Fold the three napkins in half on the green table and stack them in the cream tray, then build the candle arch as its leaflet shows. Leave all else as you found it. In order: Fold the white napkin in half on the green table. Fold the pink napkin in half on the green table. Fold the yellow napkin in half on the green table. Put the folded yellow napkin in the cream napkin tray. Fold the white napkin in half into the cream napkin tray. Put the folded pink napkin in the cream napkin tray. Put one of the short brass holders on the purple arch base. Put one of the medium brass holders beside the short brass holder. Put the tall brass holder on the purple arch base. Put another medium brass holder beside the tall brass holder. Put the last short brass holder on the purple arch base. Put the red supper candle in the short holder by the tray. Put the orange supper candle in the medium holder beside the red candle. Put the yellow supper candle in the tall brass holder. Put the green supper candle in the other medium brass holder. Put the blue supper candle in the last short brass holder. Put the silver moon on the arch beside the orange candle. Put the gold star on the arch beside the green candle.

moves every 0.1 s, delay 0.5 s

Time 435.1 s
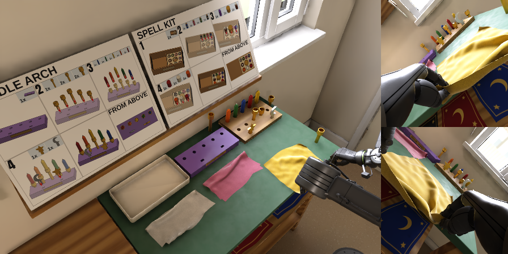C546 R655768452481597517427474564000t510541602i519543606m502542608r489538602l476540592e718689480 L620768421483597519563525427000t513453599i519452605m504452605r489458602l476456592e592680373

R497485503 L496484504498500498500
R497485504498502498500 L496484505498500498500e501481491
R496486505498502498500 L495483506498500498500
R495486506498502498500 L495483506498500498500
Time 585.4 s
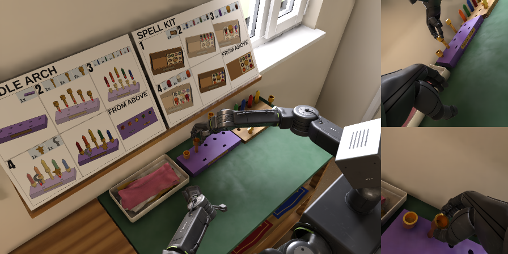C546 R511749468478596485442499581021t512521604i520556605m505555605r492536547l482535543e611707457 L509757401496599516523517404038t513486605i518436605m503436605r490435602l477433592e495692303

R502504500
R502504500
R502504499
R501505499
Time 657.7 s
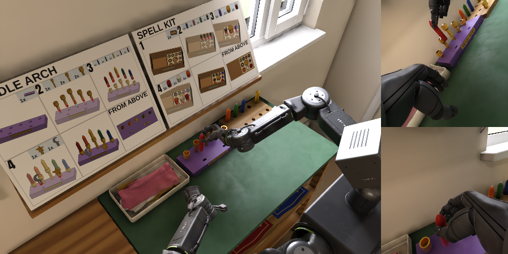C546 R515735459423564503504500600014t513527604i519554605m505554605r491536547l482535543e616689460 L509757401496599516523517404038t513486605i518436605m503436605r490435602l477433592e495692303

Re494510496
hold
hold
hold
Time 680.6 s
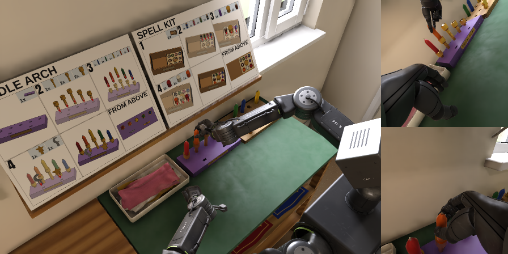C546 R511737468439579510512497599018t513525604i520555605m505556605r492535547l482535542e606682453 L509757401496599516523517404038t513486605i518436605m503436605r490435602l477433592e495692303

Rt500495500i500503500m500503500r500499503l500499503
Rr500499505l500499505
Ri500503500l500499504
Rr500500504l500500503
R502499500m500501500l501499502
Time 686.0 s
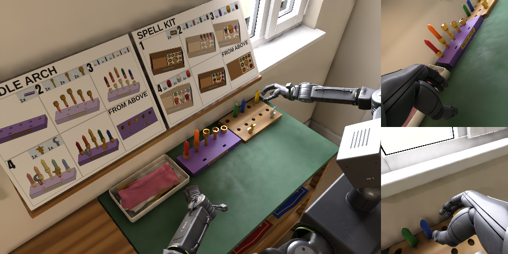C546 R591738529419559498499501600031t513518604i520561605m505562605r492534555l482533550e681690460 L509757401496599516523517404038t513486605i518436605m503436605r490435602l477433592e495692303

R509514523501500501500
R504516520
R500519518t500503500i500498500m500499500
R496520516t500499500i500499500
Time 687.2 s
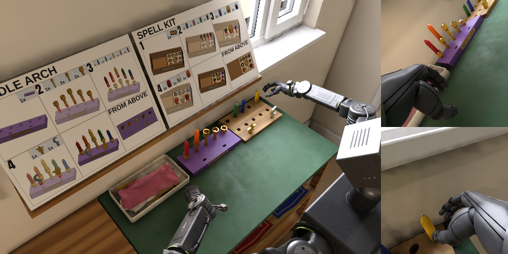C546 R598752552418557498498500600029t513518605i520560605m505560605r492534555l482533550e668711464 L509757401496599516523517404038t513486605i518436605m503436605r490435602l477433592e495692303

R492504498
R492504498
R492505498t500501500
R492505498
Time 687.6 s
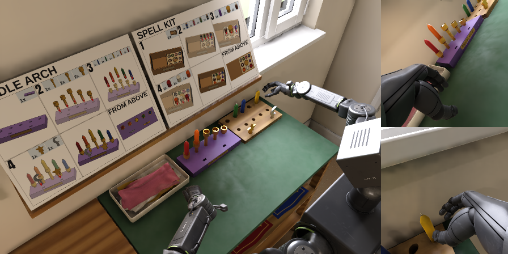C546 R598752552418557499499500600029t513518604i520560605m505560605r492534555l482533550e667711464 L509757401496599516523517404038t513486605i518436605m503436605r490435602l477433592e495692303

R492505499
R491504499500501500500
R491504499
R491504498
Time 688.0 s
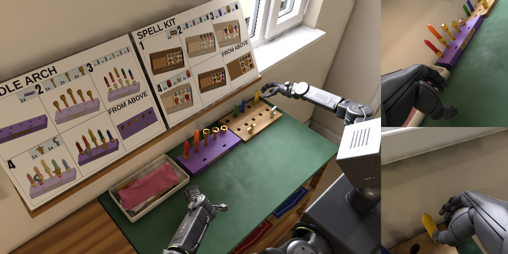C546 R596753552418557499499500600029t513518604i520560605m505560605r492534555l482533550e666711464 L509757401496599516523517404038t513486605i518436605m503436605r490435602l477433592e495692303

R492505498i500499500
R492505498
hold
hold
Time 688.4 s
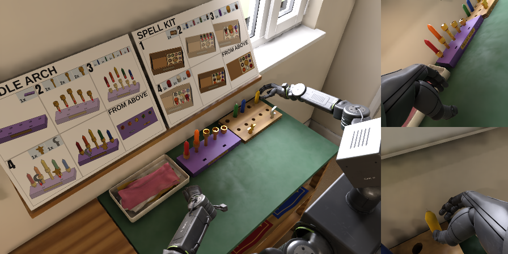C546 R593756552418557499499500600028t513519604i520560605m505560605r492534555l482533550e662713464 L509757401496599516523517404038t513486605i518436605m503436605r490435602l477433592e495692303

hold
hold
hold
hold
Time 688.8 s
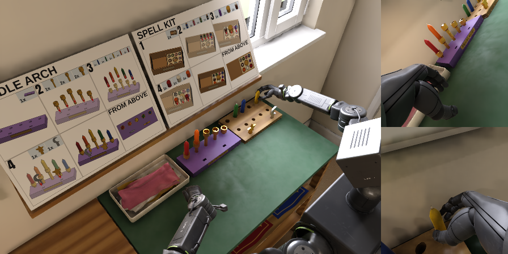C546 R590757551418557499499500600028t513519604i520560605m505560605r492534555l482533550e660714464 L509757401496599516523517404038t513486605i518436605m503436605r490435602l477433592e495692303

R499498498
hold
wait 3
Rt500501500i500499500
Rt500506499i500497499m500497499
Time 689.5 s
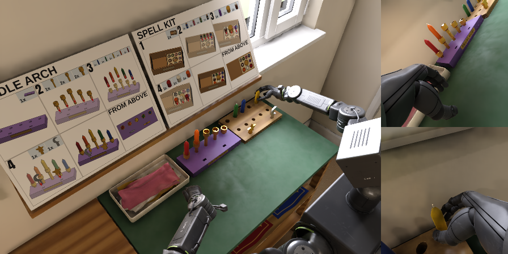C546 R589758551418557499499500600028t513519604i520559605m505560605r492534555l482533550e660714464 L509757401496599516523517404038t513486605i518436605m503436605r490435602l477433592e495692303

Rt500501500i500499500m500499500
Rt500505499i499497499m500497499
Rt500499501i500500501m500499501
Rt500500501m500500501
Rt500505499i500497500m500498500r499500499l500500499
Rt500501500i500498500m500499500r499500501l501500500
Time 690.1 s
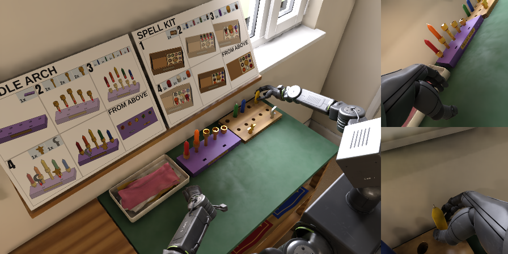C546 R589758551418557499499500600023t513522604i520558605m505559605r492534555l482533550e660714465 L509757401496599516523517404038t513486605i518436605m503436605r490435602l477433592e495692303

Rt500505499i500496499m500496499r499500500
Rt501509498i499495499m500495499r500500498l500500498
Rt501514496i499493498m500493498l500500498
hold
Ri499493498m500493498r500500498l501501498
Rr500500498
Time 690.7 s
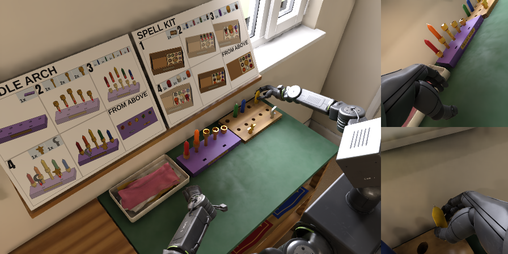C546 R589758551418557499499500600018t513525604i520555605m505556605r491534555l482533550e660714465 L509757401496599516523517404038t513486605i518436605m503436605r490435602l477433592e495692303

Rr500500498l500500498
Rr500500498l500500498
hold
R500499498r500501498l500501498
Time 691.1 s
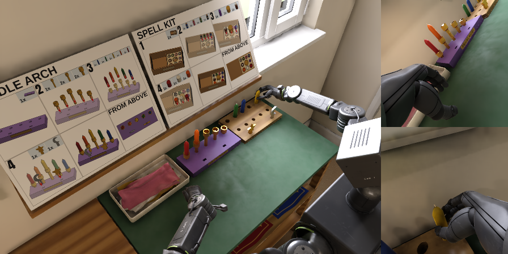C546 R589758551418557499499500600014t513527604i520554605m505554605r491534553l482533548e660714465 L509757401496599516523517404038t513486605i518436605m503436605r490435602l477433592e495692303

hold
hold
Rr500501498l500501499
hold
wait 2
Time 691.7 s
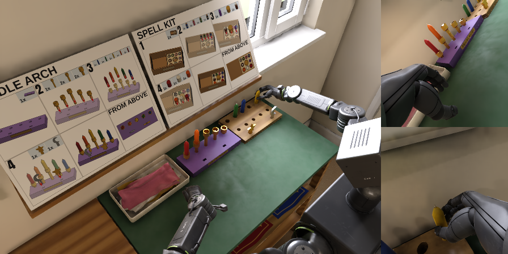C546 R589758551418557499499500600014t513527604i519554605m505554605r492534549l482534544e660714465 L509757401496599516523517404038t513486605i518436605m503436605r490435602l477433592e495692303

Re498507499
Re498512497
Re498515496
Re497516496
Re496516496
Re495517495
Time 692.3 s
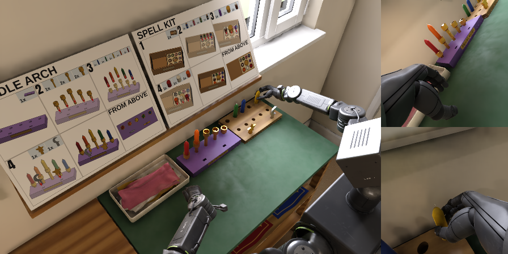C546 R589758551418557499499500600014t513527604i519554605m505554605r492535547l481536543e660714464 L509757401496599516523517404038t513486605i518436605m503436605r490435602l477433592e495692303

R501496499
R501493499
R500489499
R500488498
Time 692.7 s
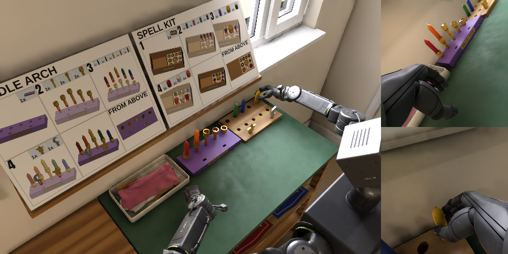C546 R589758551418558499499500600014t513527604i519554605m505554605r492535547l481536543e660719463 L509757401496599516523517404038t513486605i518436605m503436605r490435602l477433592e495692303

R500487498
R500487498
R503486495
R506485488
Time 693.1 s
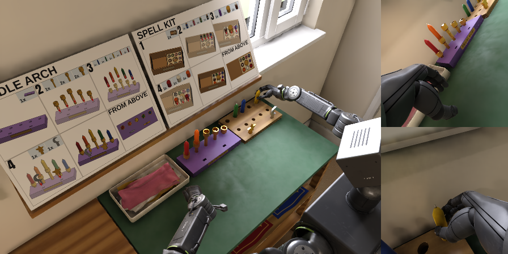C546 R589757551418558499499500600014t513527604i519554605m505554605r492535547l481536543e660722462 L509757401496599516523517404038t513486605i518436605m503436605r490435602l477433592e495692303

R509484481
R510484476500499501500
R508485475
R504485474
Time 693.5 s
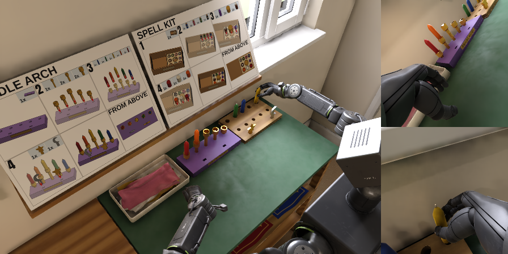C546 R589753551418558500499500600014t513527604i519554605m505554605r492535547l481536543e661720463 L509757401496599516523517404038t513486605i518436605m503436605r490435602l477433592e495692303

R499486473
R494486472
R489487471
R486487471
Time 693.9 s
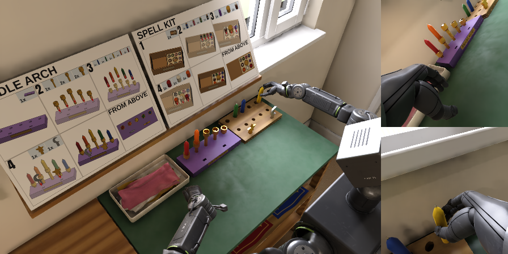C546 R592748546418557500500500600014t513527604i519554605m505554605r492535547l481536543e670716462 L509757401496599516523517404038t513486605i518436605m503436605r490435602l477433592e495692303

R484487470
R483486469
R482486468
R480487468
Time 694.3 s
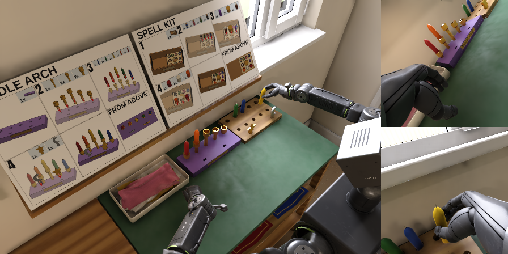C546 R591744537418557500499500600014t513527604i519554605m505554605r492535547l481536543e678712460 L509757401496599516523517404038t513486605i518436605m503436605r490435602l477433592e495692303

R477488469
R474488470500499500500
R472490471
R471490472i500494498m499493496r500501500
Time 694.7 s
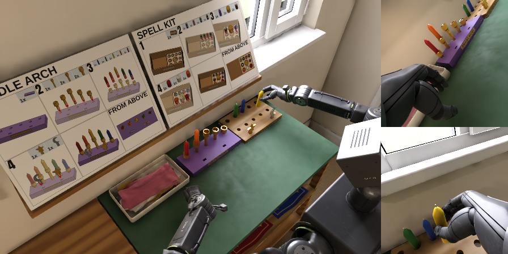C546 R585739526418557499499500600014t513527604i519554605m505554605r492535547l481536543e682711458 L509757401496599516523517404038t513486605i518436605m503436605r490435602l477433592e495692303

R470490472500499500500
R469490471
R469489471
R470489471500499500500
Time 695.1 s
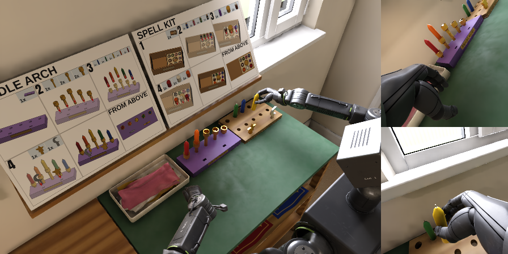C546 R577735517418557499499500600014t513527604i519554605m505554605r492535547l481536543e680713459 L509757401496599516523517404038t513486605i518436605m503436605r490435602l477433592e495692303

R470490472
R469491472e474506506
R469492474500499501500t501513496i499495499m500494498
R468493475
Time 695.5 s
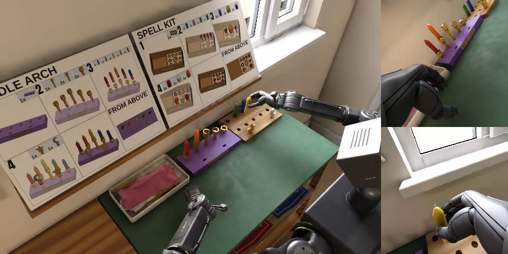C546 R567732507418557498498500600014t513527604i520553605m504554604r492536547l481536543e674716460 L509757401496599516523517404038t513486605i518436605m503436605r490435602l477433592e495692303

R469493477
R469494479500499500500
R470495480
R470495480500499500500
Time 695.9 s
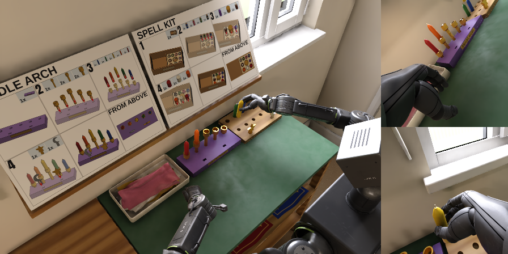C546 R557730499418557498497500600014t513526604i520553605m504554604r492536547l481536543e668718461 L509757401496599516523517404038t513486605i518436605m503436605r490435602l477433592e495692303

R471495480e469501501
R472495481
R474496482
R474498482500499499500
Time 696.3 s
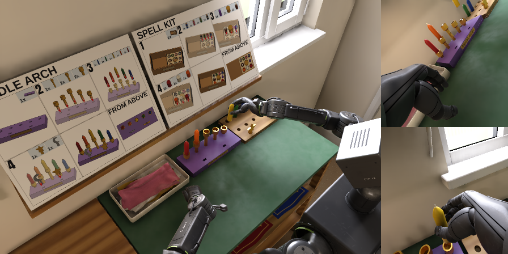C546 R545727491418557497496500600014t513527604i520554605m504554604r492536547l481536543e656721463 L509757401496599516523517404038t513486605i518436605m503436605r490435602l477433592e495692303

R475498483
R475498484
R476499484500500499500
R476499484
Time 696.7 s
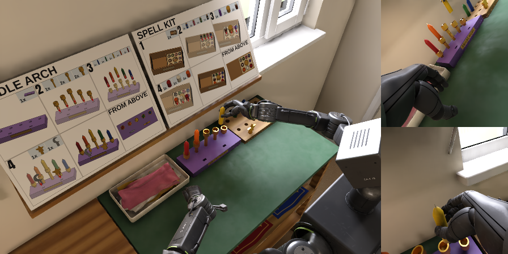C546 R536726485418557496496500600014t513527604i520554605m504554604r492536547l481536543e646722463 L509757401496599516523517404038t513486605i518436605m503436605r490435602l477433592e495692303

R482499487
R490499492
R497499497
hold
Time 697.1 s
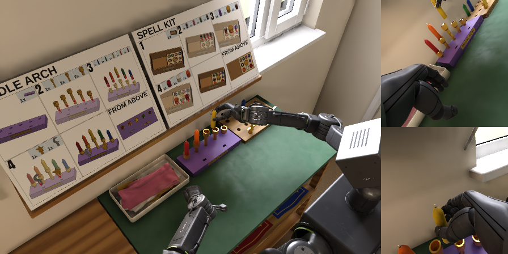C546 R527726480419558496495500600014t513527604i520554605m504554604r492536547l481536543e636723462 L509757401496599516523517404038t513486605i518436605m503436605r490435602l477433592e495692303

hold
hold
hold
R502500500
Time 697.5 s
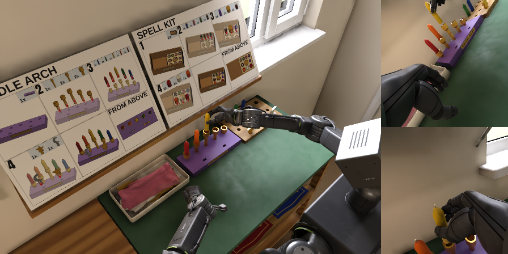C546 R522726477419559496495500600014t513527604i520554605m504554604r492536547l481536543e631723460 L509757401496599516523517404038t513486605i518436605m503436605r490435602l477433592e495692303

R502500501
hold
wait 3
R501500499501500499500i499493498
R501501498
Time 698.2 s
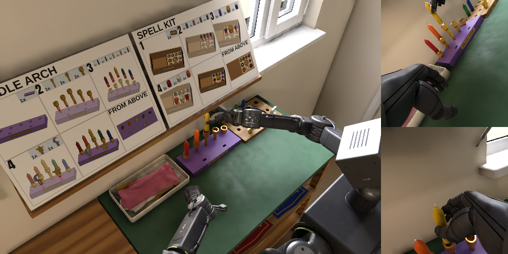C546 R522726477419559496495500600014t513527604i520554605m504554604r492536547l481536543e631723460 L509757401496599516523517404038t513486605i518436605m503436605r490435602l477433592e495692303

R501502498501500499500e499496501
R501502498501500499500e499496501
R502502499e499498500
R502502499501500499500
R501503499
R501503499
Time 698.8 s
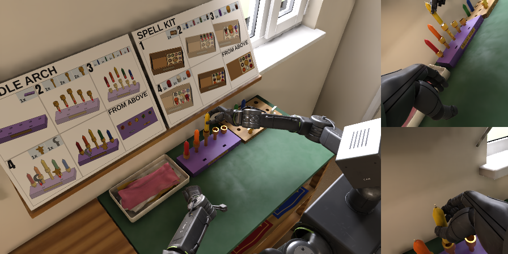C546 R522727477420559496495500600014t513527604i520553605m504554604r492536547l481536543e631723460 L509757401496599516523517404038t513486605i518436605m503436605r490435602l477433592e495692303

R501504499
R501504499
R501504500
R501504500
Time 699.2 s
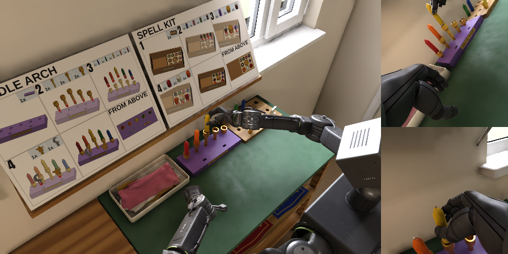C546 R522728477420560497495499600014t513527604i520553605m504554604r492536547l481536543e631722460 L509757401496599516523517404038t513486605i518436605m503436605r490435602l477433592e495692303

R502504500
R502504499
R502504499
R501504500
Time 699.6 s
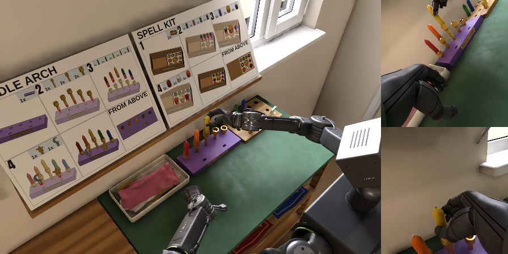C546 R522729476420560497495499600014t513527604i520553605m505554604r492536547l481536543e631723460 L509757401496599516523517404038t513486605i518436605m503436605r490435602l477433592e495692303

R501504500m501495499
R501504500
R501504499
R501504499
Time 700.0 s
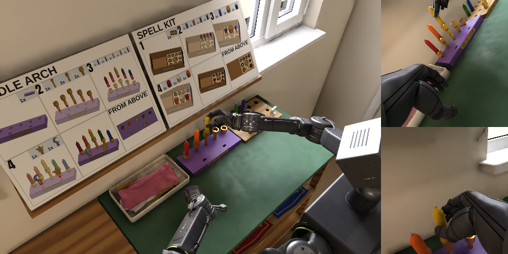C546 R522731476420560497495499600014t513527604i520553605m505554604r492536547l481536543e631724460 L509757401496599516523517404038t513486605i518436605m503436605r490435602l477433592e495692303

R501504500m499493497
R501504500
R501504500
R502504499
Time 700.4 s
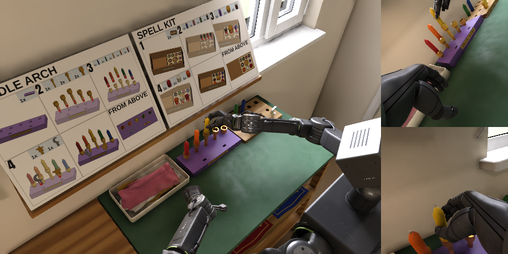C546 R522733476420560497495499600014t512527604i520553605m506555605r492536547l481536543e632725460 L509757401496599516523517404038t513486605i518436605m503436605r490435602l477433592e495692303

R501499500
R501499500
hold
hold
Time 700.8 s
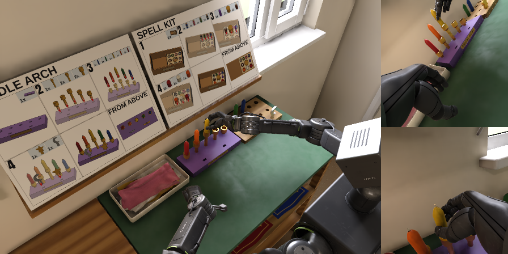C546 R522734477420560497495498600014t513527604i520553605m505554605r492536547l481536543e632726459 L509757401496599516523517404038t513486605i518436605m503436605r490435602l477433592e495692303

hold
hold
Rt501510497i499495499m500496499
Rt500504499i500498499m500498499
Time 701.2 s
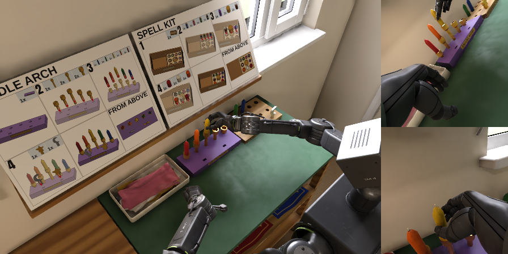C546 R522734477420560497495498600014t513527604i520553605m505554605r492536547l481536543e632726459 L509757401496599516523517404038t513486605i518436605m503436605r490435602l477433592e495692303

Rt500499500i500501500m500501500
Rt500499500i500501500
Rt500498500i500502500m500502500
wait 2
Rt500496500i500503500m500503500r500499502l500499502
Rt500496500r500498503
Rt500496500i499503500r500498506l501498504
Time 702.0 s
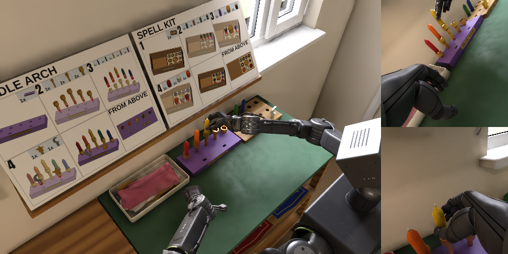C546 R522734477420560497495499600019t513524604i521556605m505556605r492536547l481536543e632726459 L509757401496599516523517404038t513486605i518436605m503436605r490435602l477433592e495692303

Rt500497500m500502500l500499502
Rt500497500i500503500m500502500l501498503
Rt500497500m500502500r500500502
R502498499i500502500m500502500r500500502l501499502
R503497499
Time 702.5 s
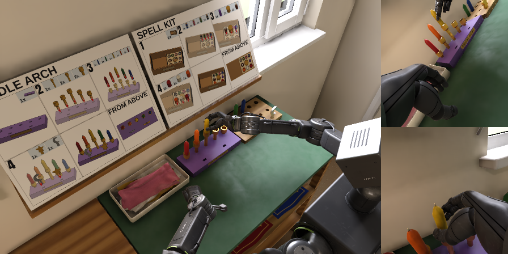C546 R522734477420560497495499600026t513520604i520559605m505559605r492534550l482534545e632726459 L509757401496599516523517404038t513486605i518436605m503436605r490435602l477433592e495692303

Rl500500501
R503498500
hold
Rl500501501
hold
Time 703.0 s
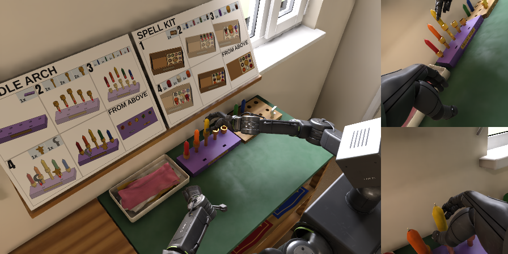C546 R522734476420560497495499600032t513517604i520562605m505562605r492534554l482532548e632726459 L509757401496599516523517404038t513486605i518436605m503436605r490435602l477433592e495692303

hold
R506496500
R511493500501500500500
R514490501
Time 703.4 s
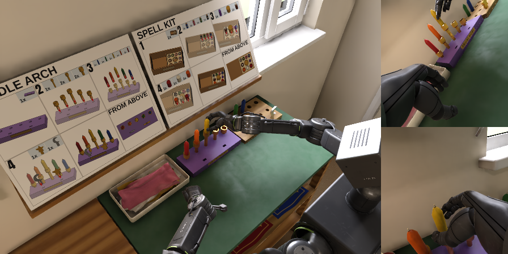C546 R523733476420560497495499600033t513517604i520562605m505562605r492534555l482532549e632726459 L509757401496599516523517404038t513486605i518436605m503436605r490435602l477433592e495692303

R515489500
R515489500
R516489501500501500500
R519493504499503499500t500505500i500497500m500498500l500500499
R522498507499506498500t500501500i500499500m500499500l500499500
